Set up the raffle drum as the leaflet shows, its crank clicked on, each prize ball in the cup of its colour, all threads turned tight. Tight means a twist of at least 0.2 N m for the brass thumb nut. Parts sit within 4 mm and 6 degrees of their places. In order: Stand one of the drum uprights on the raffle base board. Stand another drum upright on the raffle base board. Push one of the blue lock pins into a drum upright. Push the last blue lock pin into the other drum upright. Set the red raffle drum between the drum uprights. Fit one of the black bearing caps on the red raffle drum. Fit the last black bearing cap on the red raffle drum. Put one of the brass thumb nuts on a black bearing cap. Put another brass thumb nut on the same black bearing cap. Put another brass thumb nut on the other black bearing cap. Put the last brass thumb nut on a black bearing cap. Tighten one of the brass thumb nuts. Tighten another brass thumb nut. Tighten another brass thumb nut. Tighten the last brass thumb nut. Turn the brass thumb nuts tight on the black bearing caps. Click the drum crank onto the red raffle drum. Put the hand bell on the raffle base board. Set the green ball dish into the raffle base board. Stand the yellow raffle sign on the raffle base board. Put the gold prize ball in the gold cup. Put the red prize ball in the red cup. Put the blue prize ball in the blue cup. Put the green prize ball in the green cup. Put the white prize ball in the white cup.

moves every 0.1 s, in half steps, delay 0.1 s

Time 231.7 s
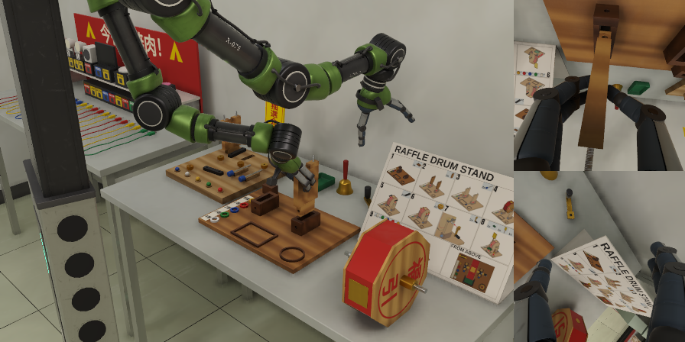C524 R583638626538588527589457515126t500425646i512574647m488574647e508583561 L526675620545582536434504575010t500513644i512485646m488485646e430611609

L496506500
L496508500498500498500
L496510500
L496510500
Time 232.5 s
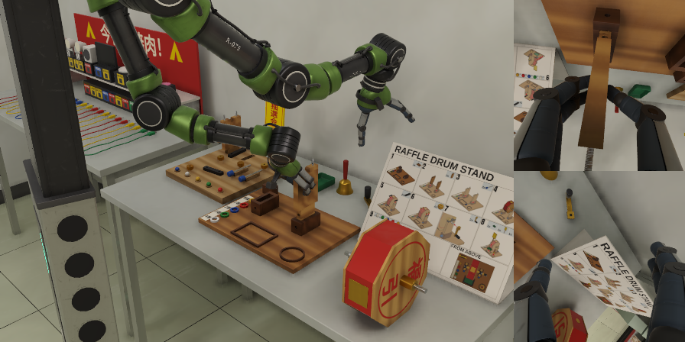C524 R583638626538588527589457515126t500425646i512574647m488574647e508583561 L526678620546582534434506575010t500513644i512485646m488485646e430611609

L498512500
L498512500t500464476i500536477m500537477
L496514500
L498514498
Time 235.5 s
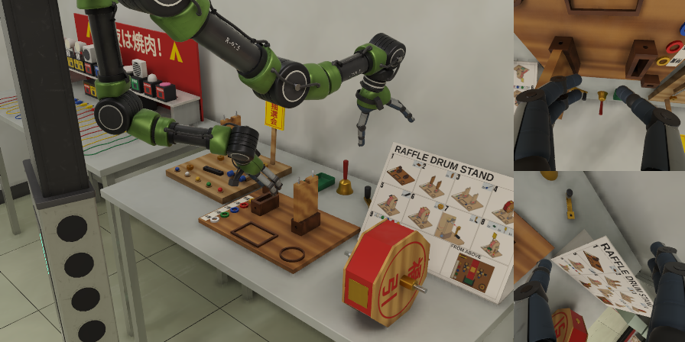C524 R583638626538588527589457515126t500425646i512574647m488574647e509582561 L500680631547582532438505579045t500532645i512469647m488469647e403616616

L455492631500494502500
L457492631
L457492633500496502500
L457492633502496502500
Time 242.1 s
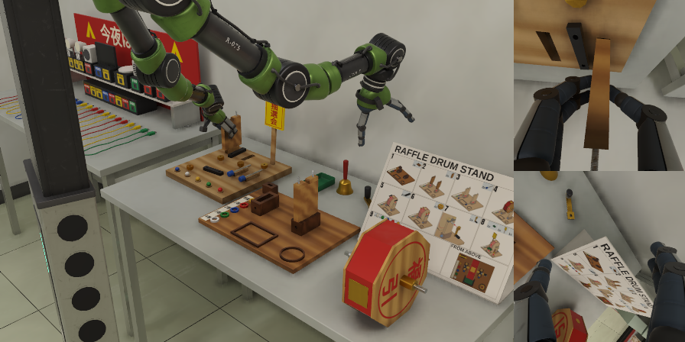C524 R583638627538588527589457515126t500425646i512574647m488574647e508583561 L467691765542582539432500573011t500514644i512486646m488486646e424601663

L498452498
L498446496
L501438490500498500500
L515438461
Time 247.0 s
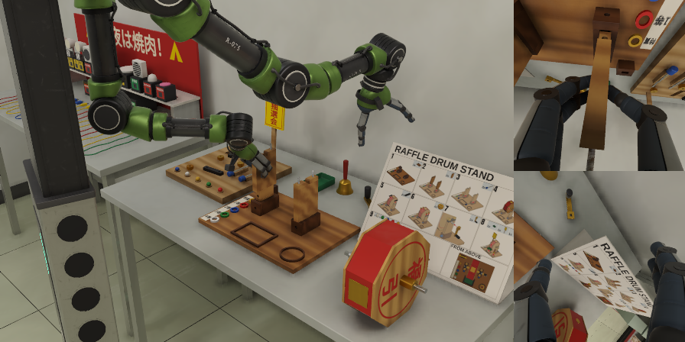C524 R583638626538588527589457515126t500425646i512574647m488574647e509582561 L497678651546581536434504575011t500514644i512486646m488486646e398616616

L498512498
L498514498
L498514498
L500514498
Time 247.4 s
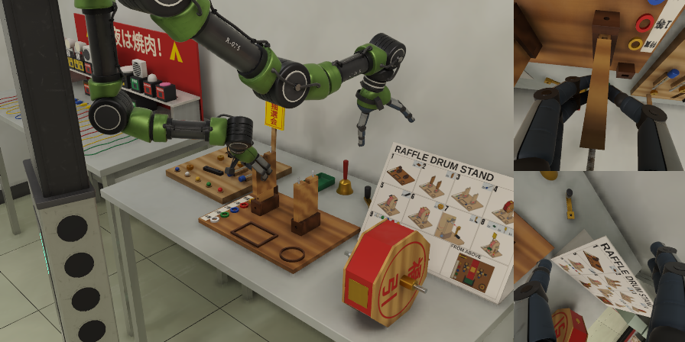C524 R583638626538588527589457515126t500425646i512574647m488574647e509582561 L497681650546582536433504575011t500514644i512486646m488486646e398616616

L498512498t500464476m500536477
L498512498
L498512498
L500512500
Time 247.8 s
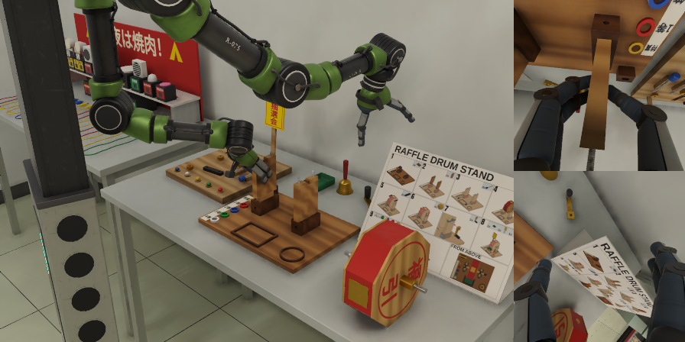C524 R583638626538588527589457515126t500425646i512574647m488574647e509582561 L497683650546582536434504575011t500514644i512486646m488486646e399616616

L498514500
L498514500
L498514498
L498512498
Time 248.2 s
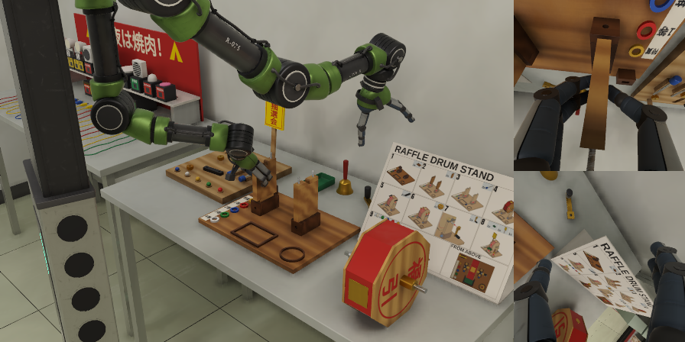C524 R583638626538588527589457515126t500425646i512574647m488574647e509582561 L497686651546582536434504575011t500514644i512486646m488486646e400616616

L498510498
hold
hold
hold
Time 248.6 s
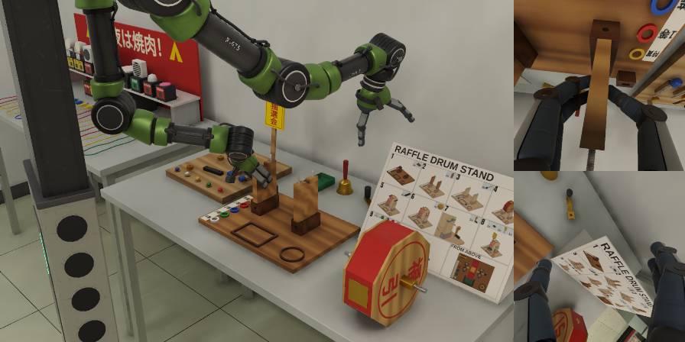C524 R583637626538588527589457515126t500425646i512574647m488574647e509582561 L497687650546581536433505575011t500514644i512486646m488486646e400616616

L500498500
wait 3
L498498498
hold
Lt500464477i500536478m500537477
hold
Lt500468481i500531482m500532481
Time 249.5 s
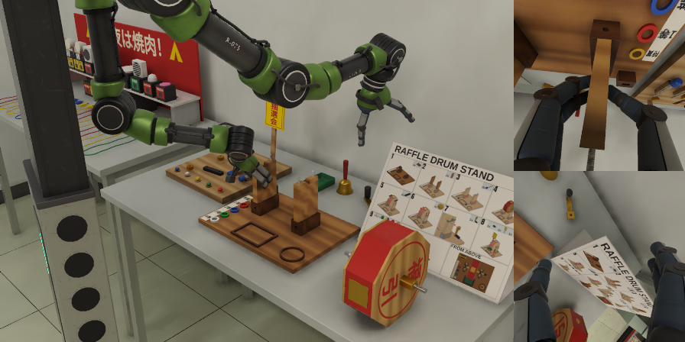C524 R583638626538588527589457515126t500425646i512574647m488574647e509582561 L497687650546582536434504575011t500514644i512486646m488487646e400616616

L498502500t500486494i500514494m500515494
L498504500t500501500i500499500m500499500
Lt500502500i500498500m500498500
Lt500502500i500497500m500497500
L489486493t500503500i500497500m500497500
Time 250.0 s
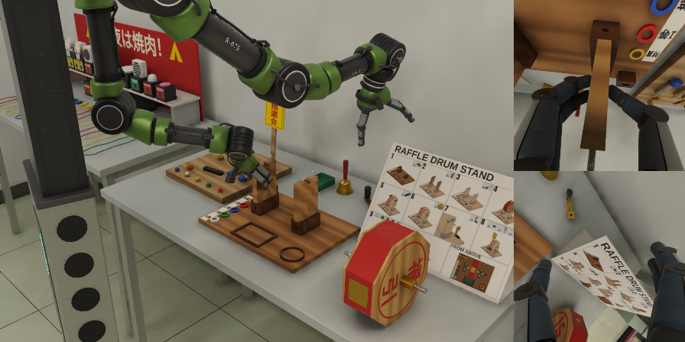C524 R583637626538588527589457515126t500425646i512574647m488574647e509582561 L497687650546581536434504575016t500517644i512484647m488484647e400616616

L477464481t500506501i500494500m500494500
L456450465498506502500i500495500
L437452452494512506500t500503501i500497500
L416472465493518514500
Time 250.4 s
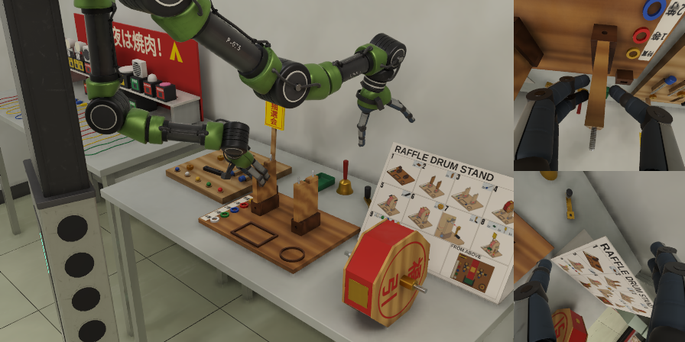C524 R583638626538588527589457515126t500425646i512574647m488574647e509582561 L493682647546582535435504576026t500522645i512479647m488479647e396616616

L402496496489520521500
L409514544490520525500
L427524585490516525500
L455528613491512523500
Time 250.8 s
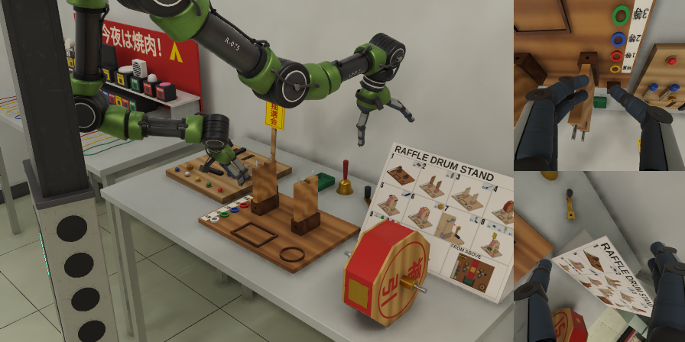C524 R583637626538588527589457515126t500425646i512574647m488574647e509582561 L478682648539589525443502582027t500523645i512478647m488478647e383614616

L476530626493510520500
L491532633495508518500t500501500
L499532634495508516500
L505530632493508514500
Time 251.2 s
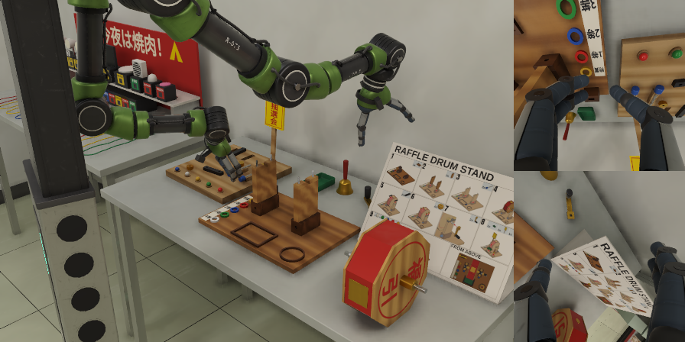C524 R583637626538588527589457515126t500425646i512574647m488574647e509582561 L473687668530594518448500585028t500523645i512478647m488478647e386614610

L508528626491508511500
L507524612491508509500
L506520596490508505500
L505514576492508503500
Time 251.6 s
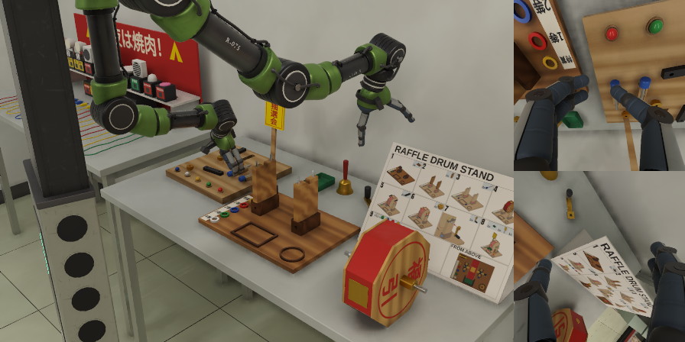C524 R583638626538588527589457515126t500425646i512574647m488574647e509582561 L474692688525596511452502588028t500523645i512478647m488478647e401616615

L504510556492506501500
L502506534496504500500
L501502516
hold
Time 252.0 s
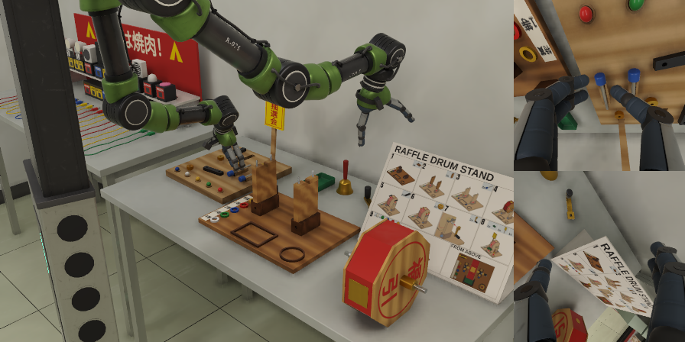C524 R583638626538588527589457515126t500425646i512574647m488574647e508583561 L475694697524597506456506589028t500523645i512478647m488478647e408616621

L498498500
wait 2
L504518500
L510536499
L514552501
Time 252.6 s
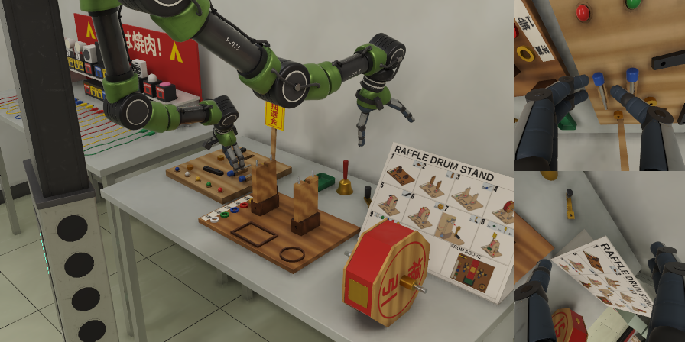C524 R583638626538588527589457515126t500425646i512574647m488574647e508582561 L475695698524597506456506589028t500523645i512478647m488478647e408615622

L514554501
L510548499
L508536499
L504522498
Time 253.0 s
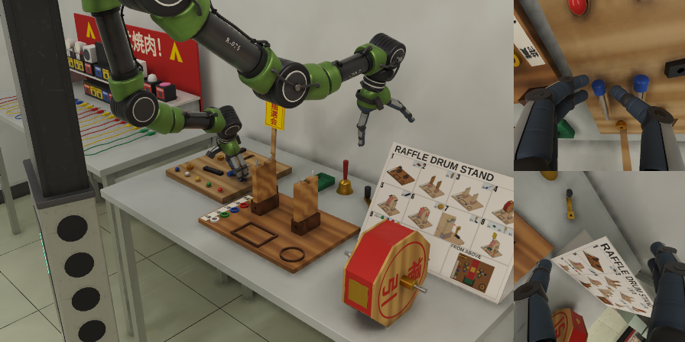C524 R583638626538588527589457515126t500425646i512574647m488574647e508582561 L477704698524597506456506589028t500523645i512478647m488478647e412615625

L502510498
hold
hold
hold
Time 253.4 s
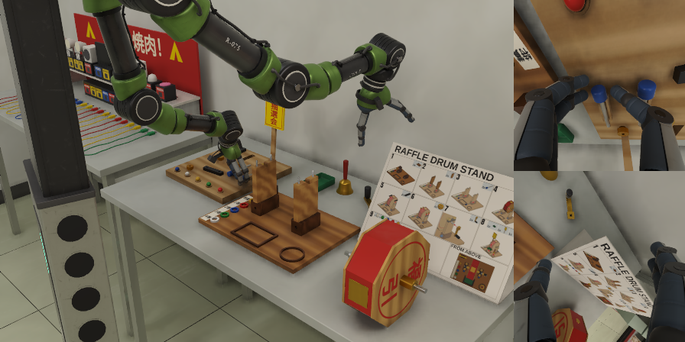C524 R583638626538588527589457515126t500425646i512574647m488574647e508583561 L478707698524597506456506589028t500523645i512478647m488478647e414615626

L498498500500502500500t500497500i500504500m500505500
Lt500496500i500505500
Lt500496500i500505500m500506500
Lt500496500i500505500m500506500
Lt500496500i500505500m500506500
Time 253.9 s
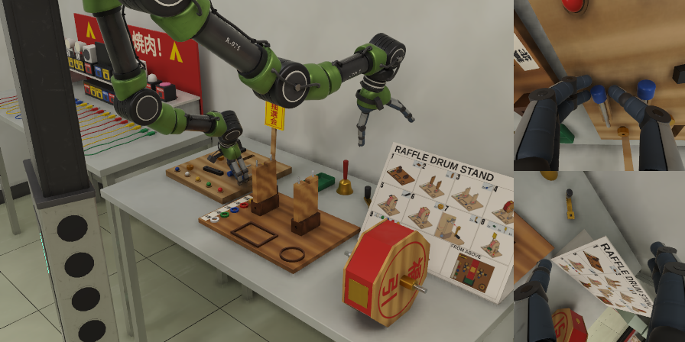C524 R583638626538588527589457515126t500425646i512574647m488574647e508583561 L478707698524597506456506590021t500520645i512482647m488482647e414615626

Lt500496500i500505500m500506500
Lt500501500i500505500m500501499
Lt500501500i500505500
Li500505500
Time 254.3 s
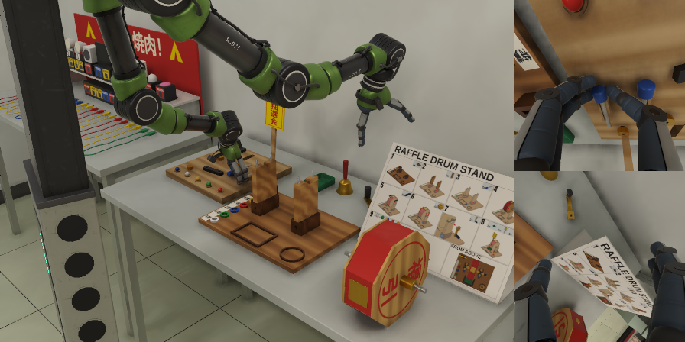C524 R583638626538588527589457515126t500425646i512574647m488574647e508583561 L478707698524597506456506590014t500518646i512488647m488486648e414615626

Li500505500
Li500505500
Lt500494498i500504498m500505499
Lt500482493i500512494m500514495
